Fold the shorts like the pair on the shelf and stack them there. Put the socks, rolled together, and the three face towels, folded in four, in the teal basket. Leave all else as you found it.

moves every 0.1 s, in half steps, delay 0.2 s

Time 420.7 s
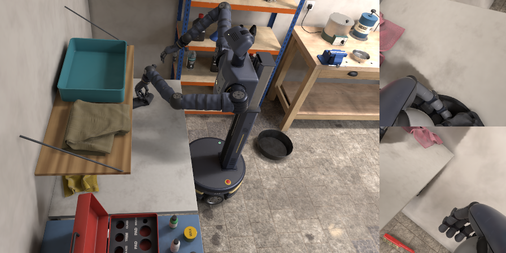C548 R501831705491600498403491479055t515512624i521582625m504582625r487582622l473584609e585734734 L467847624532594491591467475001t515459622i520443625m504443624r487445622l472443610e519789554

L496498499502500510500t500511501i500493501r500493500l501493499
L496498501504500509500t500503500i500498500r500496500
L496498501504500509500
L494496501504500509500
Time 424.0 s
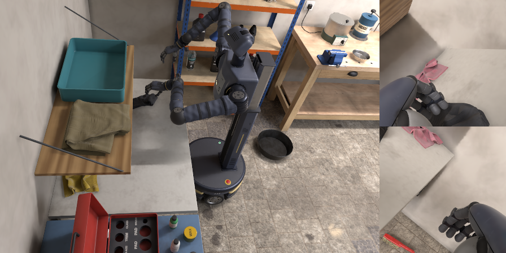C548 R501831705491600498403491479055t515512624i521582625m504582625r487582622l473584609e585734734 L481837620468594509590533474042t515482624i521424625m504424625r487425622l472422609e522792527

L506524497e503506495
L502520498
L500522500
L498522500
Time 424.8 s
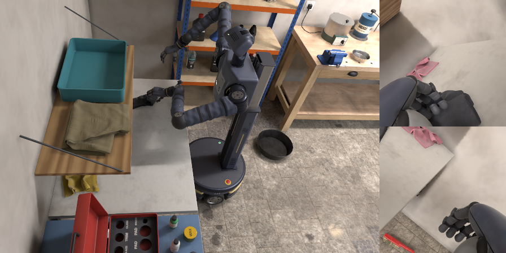C548 R501831705491600498403491479055t515512624i521582625m504582625r487582622l473584609e585734734 L483847619467594511589534470042t515482624i521424625m504424625r487425622l472422609e524797526

hold
L500500502
hold
L500500500
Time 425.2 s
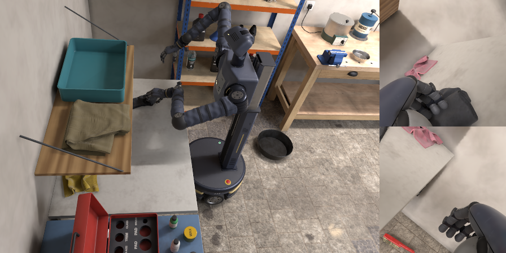C548 R501831705491600498403491479055t515512624i521582625m504582625r487582622l473584609e585734734 L482849619467594510589534470042t515482624i521424625m504424625r487425622l472422609e524798526

hold
L500502500
L498502500
L498502500
hold
L500504500
hold
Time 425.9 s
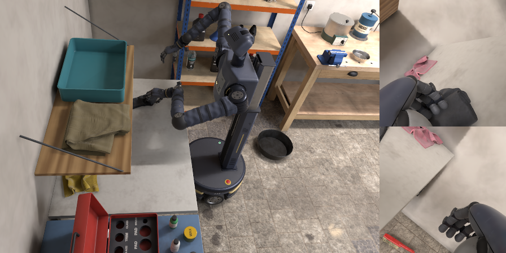C548 R501831705491600498403491479055t515512624i521582625m504582625r487582622l473584609e585734734 L482849619467594511589534470042t515481624i521424625m504424625r487425622l472422609e524798527

hold
L498504500t500492500i500508500m500509500r500509500l500508500
L496502501t500489500i500512500m500512500r500512500l500512500
L494502501t500492500i500508500m500508500r500507500l500507500
L494500501t501492498i500504499m500502499r500504500l500505500
L494498501t502484496i500507498m500504498r500504500l500504500
L494498501t502478493i500511497m501506498
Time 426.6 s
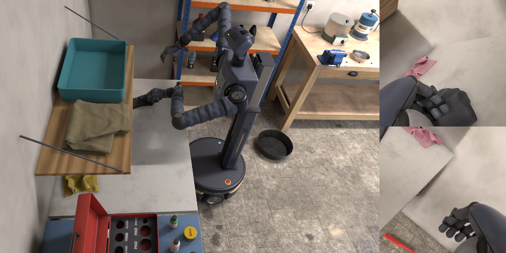C548 R501831705491600498403491479055t515512624i521582625m504582625r487582622l473584609e585734734 L481849620467594510589534470023t515472624i521434625m504434626r487434622l472432609e524798527

L494500503
L494502503i499507498m500504499r500503500l500503500
L494500501t501492497i499507498
L494500501t500495499i499506499r500502500
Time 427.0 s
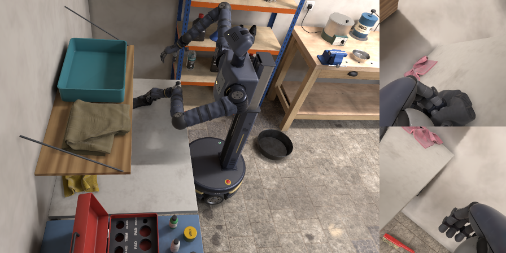C548 R501831705491600498403491479055t515512624i521582625m504582625r487582622l473584609e585734734 L480849620467594511589534470005t516458620i521439624m504438624r487438622l472436609e524798528

Lt500497500i500505499m500502500r500502500l501502500
L498502500t500500501i500504499
Lt500501501i500503500r500502500l500502500
Lt500502501i500502500m500501500r500502500l500502500
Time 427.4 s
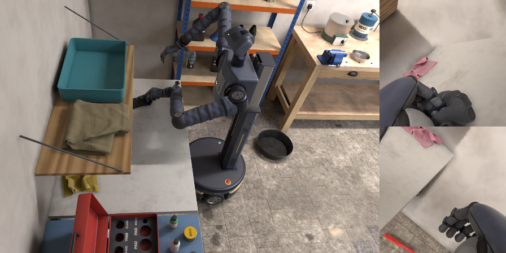C548 R501831705491600498403491479055t515512624i521582625m504582625r487582622l473584609e585734734 L479849620467594511589534470006t516460622i521439625m504439624r487441622l473439609e524798528

Lt500503501i500501500
Lm500501501r500502500l500502500
Lt499502501
Lt499502500
L498500500t500496499i500503499m500501499
L496500501t501488496i500507498m500503498r500501500
L496498501t502480493i500510497m500505498
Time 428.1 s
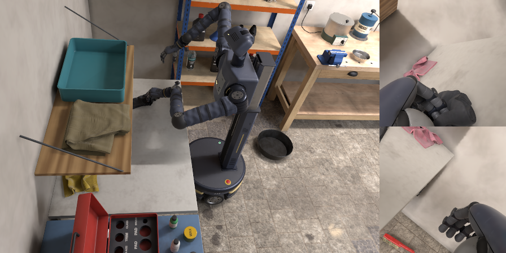C548 R501831705491600498403491479055t515512624i521582625m504582625r487582622l473584609e585734734 L479849620467594510589534470009t515464623i521440625m504441625r487444622l472442609e524798528

Lt502482493
L498500500i499510497
Lt502484493m501505498r500501500l500501500
Lt502484493i499511496
Lt502483493r500502500l500502500
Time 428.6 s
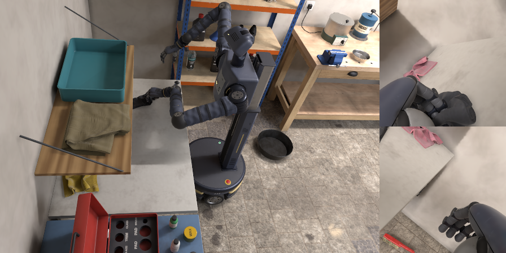C548 R501831705491600498403491479055t515512624i521582625m504582625r487582622l473584609e585734734 L478849621467594511589534470003t516460623i521441625m504442624r487445622l472444609e524798528

Lm500505498
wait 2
Li500512496
L500498500
L500492500500498498500m500505498
L498482500499496494500
L498472500496492491500
L496466501496490489500m501506498
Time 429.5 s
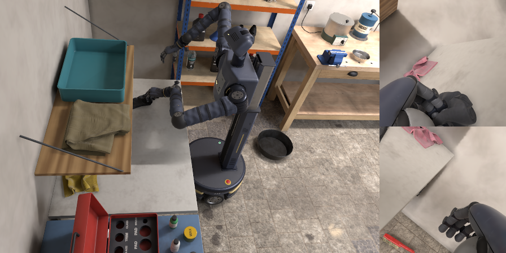C548 R501831705491600498403491479055t515512624i521582625m504582625r487582622l473584609e585734734 L478848620468594510590533471003t516460623i521441625m504442624r487446622l472444609e523797528

L494464503498490486500
L492466501498488486500e489472516
L492466499498486486500e489472518
L490468500498484486500t502482493e490474522
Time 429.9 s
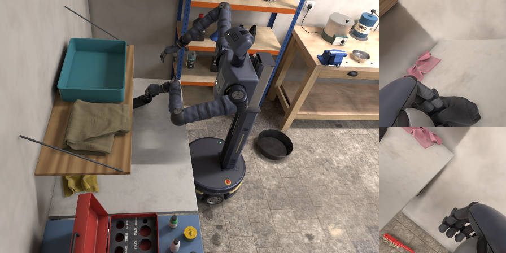C548 R501831705491600498403491479055t515512624i521582625m504582625r487582622l473584609e585734734 L477841621476597506594524477003t516460623i521441625m504443625r487446622l472444609e521792532

L486470501498482486500
L486474501498482486500l500501500
L486478501498482486500i499512496r500501500
L484484499498482486500
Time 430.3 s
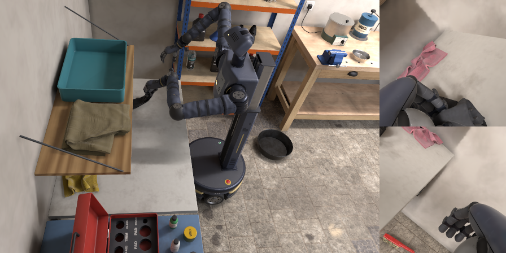C548 R501831705491600498403491479055t515512624i521582625m504582625r487582622l473584609e585734734 L475835621486599502598514488003t516460623i521441625m504443625r487446622l472444609e519788537

L479490498499482486500t502481492m500506498
L477492498500484488500
L475496494500484490500
L472496493500482490500i499513495r500501499
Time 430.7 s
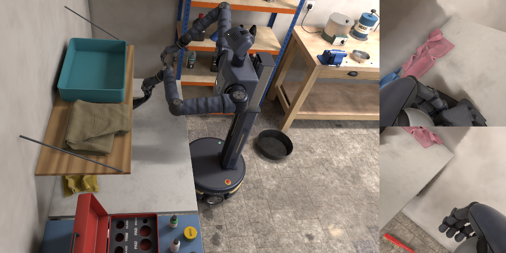C548 R501831705491600498403491479055t515512624i521582625m504582625r487582622l473584609e585734734 L472832620496600500600504502003t516460623i521441625m504443625r487447622l472445609e518786542

L470498491502480487500
L474498492502484489500
L483500495501490494500
L489500498500494498500
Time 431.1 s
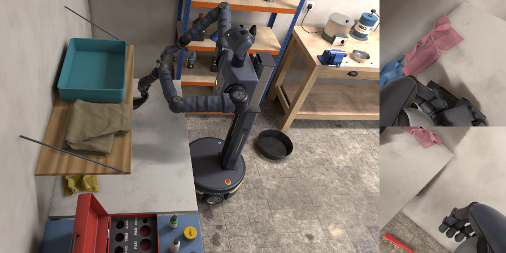C548 R501831705491600498403491479055t515512624i521582625m504582625r487582622l473584609e585734734 L466831619505600501599495515002t516460623i522442625m504443625r487448621l472445609e518785546

hold
hold
hold
hold
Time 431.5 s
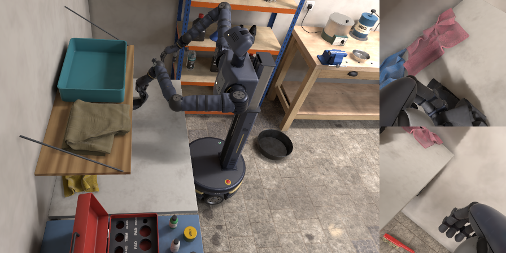C548 R501831705491600498403491479055t515512624i521582625m504582625r487582622l473584609e585734734 L464831618507600501598493518002t515460623i522442625m504443625r487448621l472445609e518785548

L497502496500498498500
L493504495502494498500
L488510492501488496500e499490506
L484514489501484494500e497476509
L479514487503482493500
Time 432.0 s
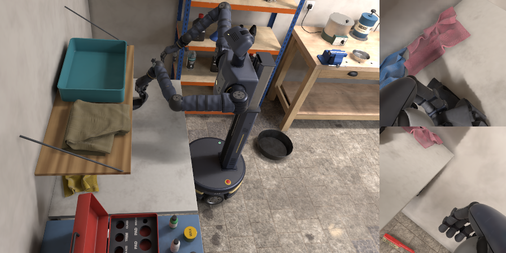C548 R501831705491600498403491479055t515512624i521582625m504582625r487582622l473584609e585734734 L463832618508600502597492521002t515460623i522442625m504443625r487448621l472445609e518785548

L481516487503484493500
L485518486503484493500
L485520486503486493500
L485520486503486493500
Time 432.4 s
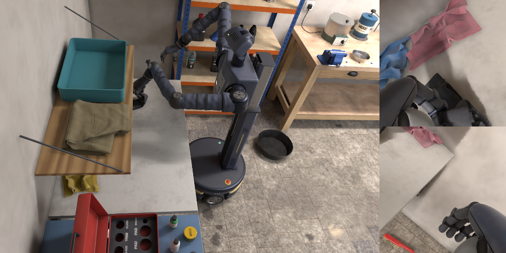C548 R501831705491600498403491479055t515512624i521582625m504582625r487582622l473584609e585734734 L459836615513599505593487533002t515460623i522442625m504443625r487448621l472445609e518784551

L488522488501486494500
L490524490503488495500
L490524490503488495500
L490524490503488493500
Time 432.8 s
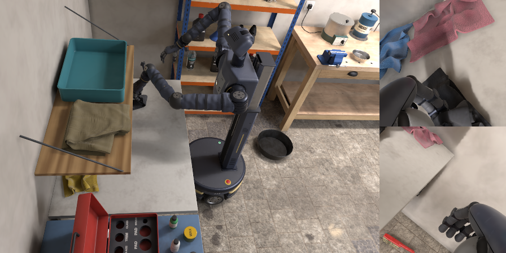C548 R501831705491600498403491479055t515512624i521582625m504582625r487582622l473584609e585734734 L457840613517598508589481542002t515460623i522442625m504443625r487448621l472445609e518786553

L495524493503490493500
L497518496503494495500l500501500
L498510498502496498500
hold
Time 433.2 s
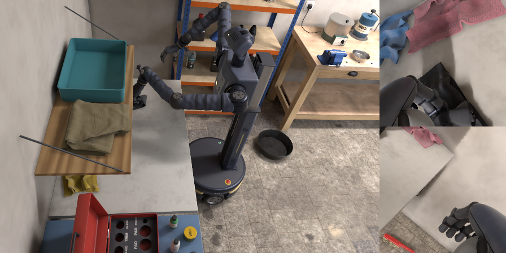C548 R501831705491600498403491479055t515512624i521582625m504582625r487582622l473584609e585734734 L455845611520597512584476549002t515460623i522442625m504443625r487448621l472445609e519789555

hold
hold
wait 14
L500500500498500502500t502486494i499508497m500503498r500497501l500497500
L500500498499500504500t501502499i499497499m500493500r500490501l499489501
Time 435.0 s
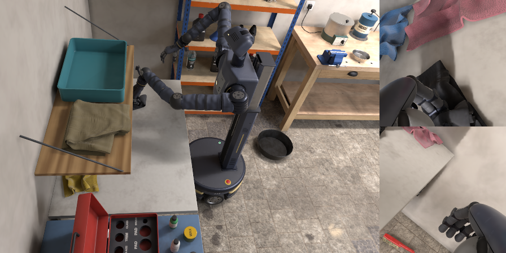C548 R501831705491600498403491479055t515512624i521582625m504582625r487582622l473584609e585734734 L455846611521597512583476549002t515460623i522442625m504443625r487448621l472446609e519789555

L500500498497500505500t500517501i499487500m500486500r500480500l500480500
L497498496495500507500t500521501i500484500m500485500r501484500l501485500
L496498499495500507500t500521501i500486500m500488500r501490499l501490500
L495498497495500507500t500510500i500494500m500494500r500494500l501494499
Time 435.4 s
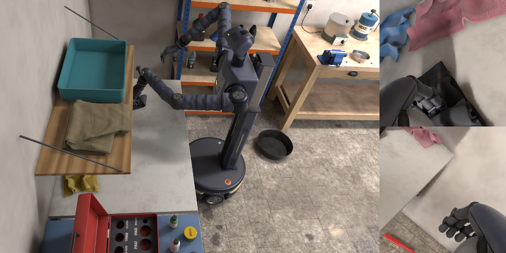C548 R501831705491600498403491479055t515512624i521582625m504582625r487582622l473584609e585734734 L454846610516598510585481550032t515476624i521429625m504429625r487429622l472428610e519789555

L495496497496500509500t500503500m500498500
L495496495496500509500
L493498495496500509500r500499500
L491498494496500509500
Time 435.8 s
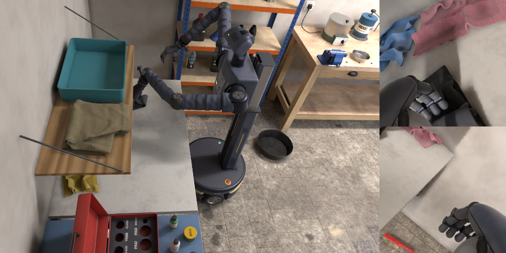C548 R501831705491600498403491479055t515512624i521582625m504582625r487582622l473584609e585734734 L453846610511599507585487550041t515482624i521425625m504425625r487425622l473424609e519789554

L488496492494500509500
L486496490494500511500
L484498489494500511500
L484498489492500512500e498490502
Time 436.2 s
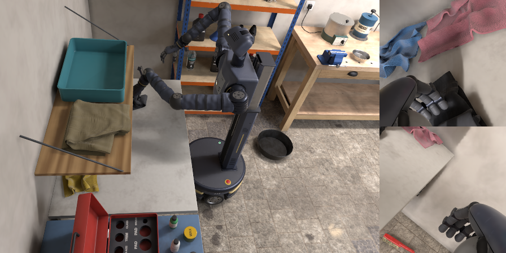C548 R501831705491600498403491479055t515512624i521582625m504582625r487582622l473584609e585734734 L451845608504600502586495551041t515482624i521425625m504425625r487425622l473424609e518788554

L486496488492500514500
L488494492492500514500
L493494495492500514500
L500488498491500516500e502508498
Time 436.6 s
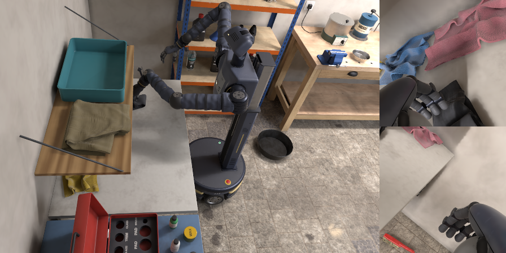C548 R501831705491600498403491479055t515512624i521582625m504582625r487582622l473584609e585734734 L447844606495600497586506551041t515482624i521425625m504425625r487425622l473424609e518787554

L504480501489502520500e501508494
L505474503487504521500e503504491
L507472503489506518500e501506492
L513476506492506514500e502512489
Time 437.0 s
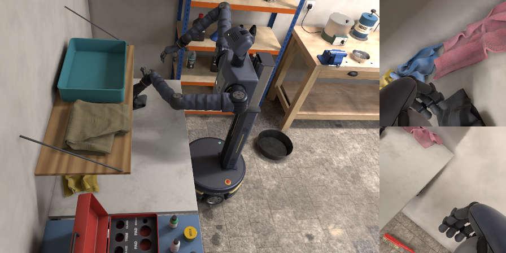C548 R501831705491600498403491479055t515512624i521582625m504582625r487582622l473584609e585734734 L447840606481598489585522548041t515482624i521425625m504425625r487425622l473424609e518788553

L520480511496508511500
L533480523497510509500
L548482530497512507500
L562484540497516505500
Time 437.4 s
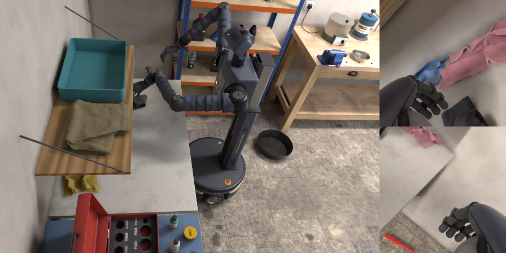C548 R501831705492600498403491479055t515512624i521582625m504582625r487582622l473584609e585734734 L451835608472595487585531542041t515481624i521425625m504425625r487425622l473424609e518789551

L569486544498518502500
L557492536498514500500e499496506
L537496524498508500500e499494506
L516498511
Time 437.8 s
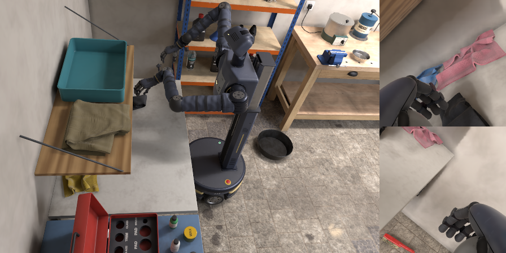C548 R501831705491600498403491479055t515512624i521582625m504582625r487582622l473584609e585734734 L464832617468594489589534531041t515481624i521425625m504425625r487425622l473424609e518789551

hold
hold
L495502495501498496500m500499500r500499500l500499500
L488504488505496493500
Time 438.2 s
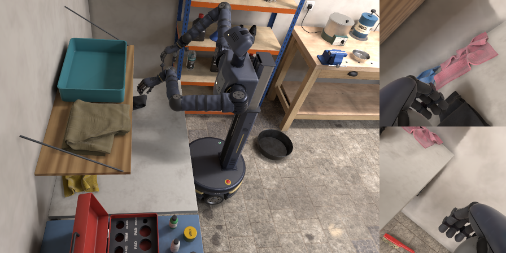C548 R501831705491600498403491479055t515512624i521582625m504582625r487582622l473584609e585734734 L466832618467594489589535530041t515481624i521425625m504425625r487425622l473424609e518788551

L476510478506492487500
L468514469507488482500
L466514468509488480500
L468516471509490482500
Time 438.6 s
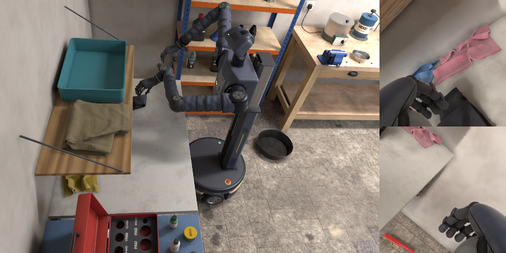C548 R501831705491600498403491479055t515512624i521582625m504582625r487582622l473584609e585734734 L462834614477597491590525536042t515481624i521425625m504424625r487424622l473423609e518789550

L473518476507490484500
L478518478507492484500
L481518483508494486500
L481520485506496487500
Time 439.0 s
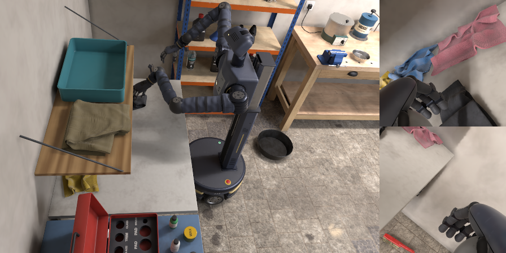C548 R501831705491600498403491479055t515512624i521582625m504582625r487582622l473584609e585734734 L456838609490599496589511544042t515481624i521425625m504424625r487424622l473423609e519791549

L484522489506496489500
L486522490506496489500
L488522492504498491500
L491520494505498493500
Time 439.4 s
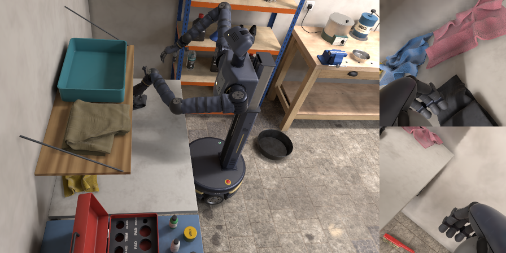C548 R501831705491600498403491479055t515512624i521582625m504582625r487582622l473584609e585734734 L453843606499600500588500547042t515481624i521425625m504424625r487424622l473423609e519793549

L495518497503498493500e501500504
L500518500501500496500
L500516500502500498500
L500516498
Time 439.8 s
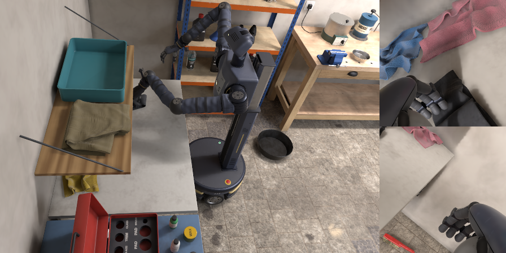C548 R501831705491600498403491479055t515512624i521582625m504582625r487582622l473584609e585734733 L452847606504600502588495548042t515482624i521425625m504424625r487424622l473423609e519793550

L500512498
L500508500
Lt500500501
L500504500
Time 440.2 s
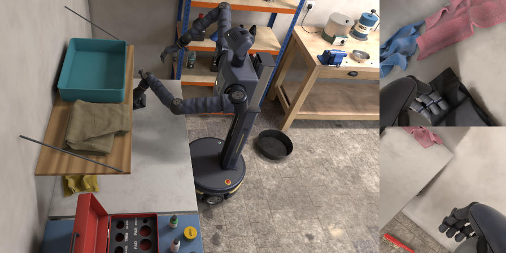C548 R501831705491600498403491479055t515512624i521582625m504582625r487582622l473584609e585734733 L452849606505600503588494548042t515482624i521425625m504424625r487424622l473423609e520795551

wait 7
L502504500t500492499i500506500m500506500r500507500l500508500
L504504501t500488499i500511500m500512500r500512500l500511500
L504504501t500489500l500506500
L504502501t501494499i500501500m500500499r500504500l500503500
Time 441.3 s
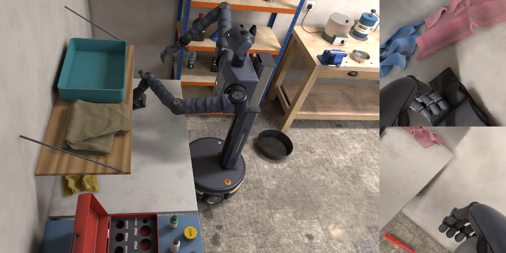C548 R501831705491600498403491479055t515512624i521582625m504582625r487582622l473584609e585734733 L452849606505600503588494548036t514479624i521428625m504427625r487427622l472427609e520795551

L504502499t501499500i500502500m500502500r500502500l500502500
L504504499t501497499r500505500l500507500
L504504501t501488497i500507498m500506499
L504502501t502480494i500510497m500506498
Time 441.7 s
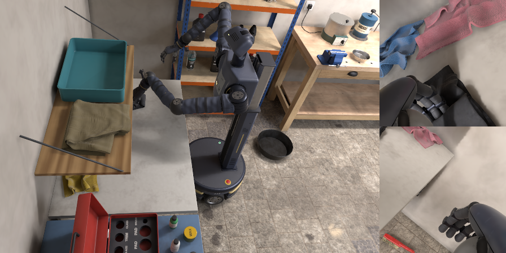C548 R501831705491600498403491479055t515512624i521582625m504582625r487582622l473584609e585734733 L453849606505600503588494548023t515472624i521434625m504433625r487435622l472433609e520795550

L504502501t502480493i500510497m500506498
Lt502486495r500501500l500501500
L502502500t501491498r500502500l500502500
Lt501495499i499505499m500502500
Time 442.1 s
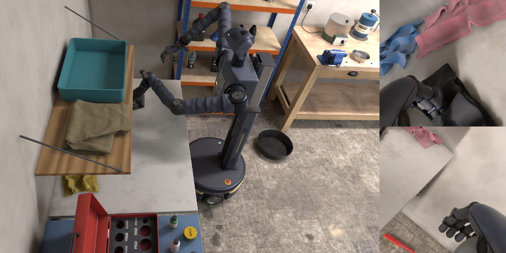C548 R501831705491600498403491479055t515512624i521582625m504582625r487582622l473584609e585734733 L454849607505600503588494548005t516460621i521440624m504440624r487440622l472438609e520795550

Lt500497499i499504499r500502500l500502500
Lt500500501i500503500m500502500r500502500l500502500
Lt500502501i500502500m500501500r500502500
Lt500503501i500501500
Lt500503501m500501500r500502500l500502500
Lt500503501i500501500
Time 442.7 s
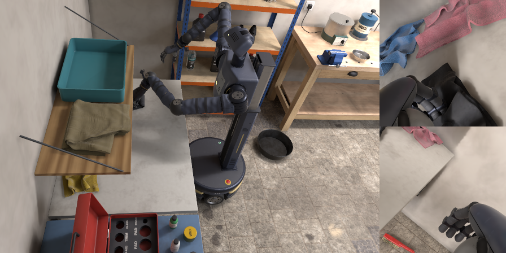C548 R501831705491600498403491479055t515512624i521582625m504582625r487582622l473584609e585734733 L454849607505600503588494548006t516461622i521440625m504440624r487443622l472442609e520795550

Lt500504501
hold
Li500500501
Lt500503501m500500501
hold
Li500501499
Lr500501500l500501500
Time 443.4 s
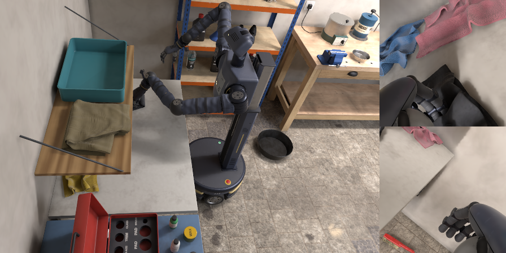C548 R501831705491600498403491479055t515512624i521582625m504582625r487582622l473584609e585734733 L454849606505600503588494548009t516465623i521441625m504441626r487446622l472444609e520795550

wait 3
L505502503t500500501i500501500m500501499
Lt500493499i500505499m500503499
L505502503t501486495i499509497m501505498
Lt502481493i499511496m501506498
Lt502482493i499511496m501506498r500501500l500501500
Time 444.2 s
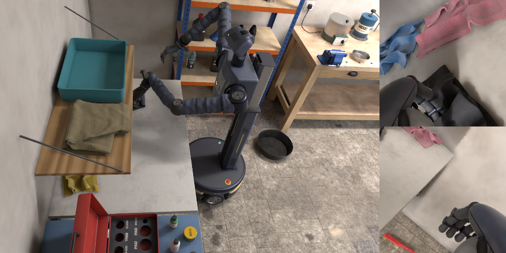C548 R501831705491600498403491479055t515512624i521582625m504582625r487582622l473584609e585734733 L455849607505600503588494548004t515462623i521442625m504442625r487446622l472444609e520795550

hold
Li500512496m500506498r500502500
Lt502482493
Ll501501500
Li499512496
Lt502481492m500507497r500501500
Ll500501500
Li499513495
hold
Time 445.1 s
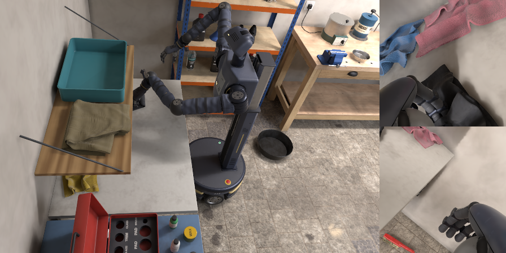C548 R501831705491600498403491479055t515512624i521582625m504582625r487582622l473584609e585734733 L455849607505600503588494548002t515461623i521443625m504444625r487449622l473447609e520795550

L500500500
L500494500498502502500
L502486502497504505500
L504472501495506507500
L507462503494508511500
L509460504494508511500r500501500
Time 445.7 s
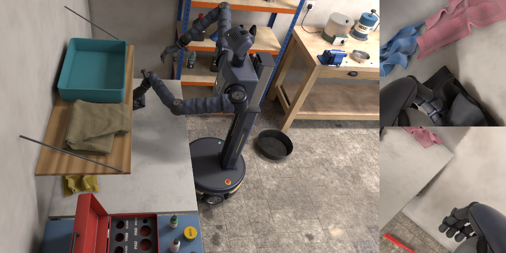C548 R501831705491600498403491479055t515512624i521582625m504582625r487582622l473584609e585734733 L455847607503600501589497546002t515461623i521443625m504444625r487449622l472447609e520794549

L513464504496510511500
L518468507496514511500e496482480
L522472510496518511500e496482480
L526472511496520509500
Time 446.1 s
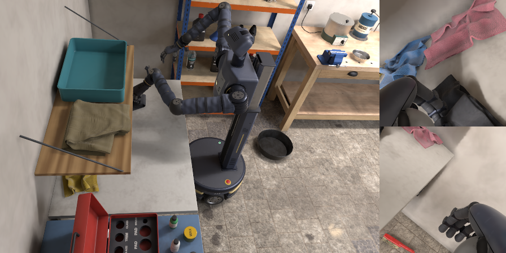C548 R501831705491600498403491479055t515512624i521582625m504582625r487582622l473584609e585734733 L457839608494600498592506540002t515461623i521443625m504444625r487449622l472447609e519791546

L533476512497522509500
L535480512497522509500
L535486512499522506500
L534494510499522506500
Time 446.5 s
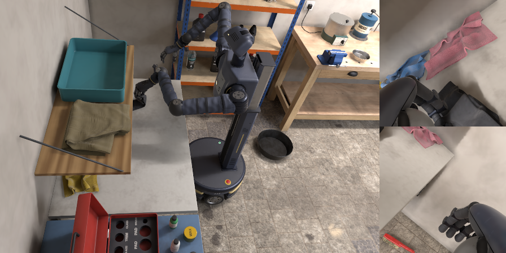C548 R501831705491600498403491479055t515512624i521582625m504582625r487582622l473584609e585734734 L463834611486599496596514525002t516460623i521442625m504444625r487449622l473447609e519789541

L536500506499524506500
L540504505499524506500e505498469
L541504505501524504500
L541506505501522504500
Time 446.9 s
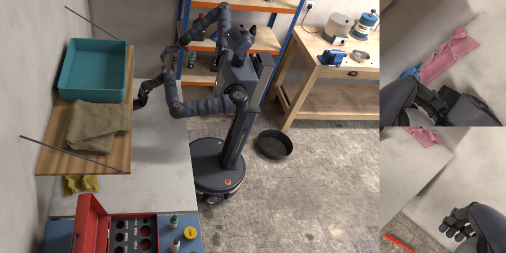C548 R501831705491600498403491479055t515512624i521582625m504582625r487582622l473584609e585734734 L470833613481598498598519508002t516460623i521442625m504444625r487449622l473447609e520789535

L539508503501522504500
L539510501501522504500
L538512497501518504500
L538514497501516504500
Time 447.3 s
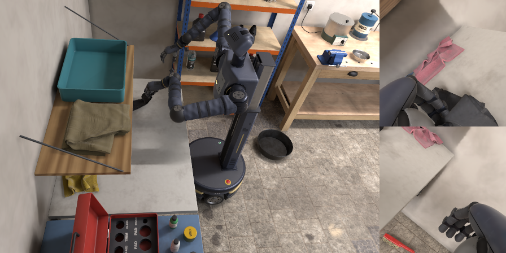C548 R501831705491600498403491479055t515512624i521582625m504582625r487582622l473584609e585734734 L479834614477597502597523492002t516460623i521442625m504444625r487450622l473447609e521790529

L536516498501516504500e508506476
L534520498501516504500e508506476
L534524496501514504500e508508478
L536526496501512504500
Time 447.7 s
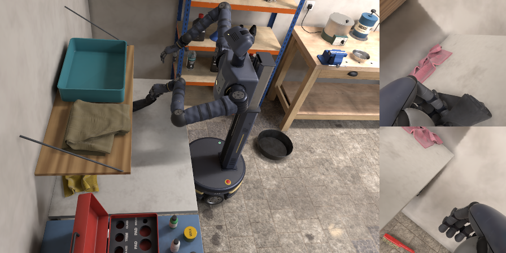C548 R501831705491600498403491479055t515512624i521582625m504582625r487582622l473584609e585734734 L486837613475597506594526480002t517460623i521442625m504444625r487450622l473447609e523792524

L533524494500512502500
L534522496502510502500
L534522498502508502500
L536522498500508502500
